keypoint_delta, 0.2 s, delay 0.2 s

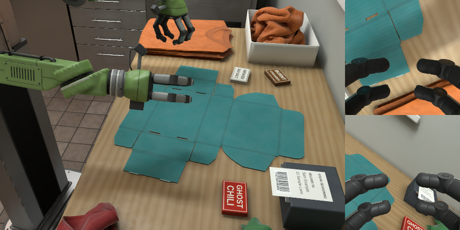R 43 426 615, 99 14 1, 9 -57 -82, 30, tips 18 -23 131, 18 23 130, -18 23 130, -18 -23 130. L 2 500 1001, 3 99 -12, -75 10 65, 30, tips 18 23 131, 18 -23 130, -18 -23 130, -18 23 130. Base. Camera 613, 0 63 78, 100 0 0

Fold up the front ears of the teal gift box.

R501521522449583538493556576t500500500i500500500m500500500r500500500 L496518494505500509488497484t500500500i500500500m500500500r500500500 B500500500
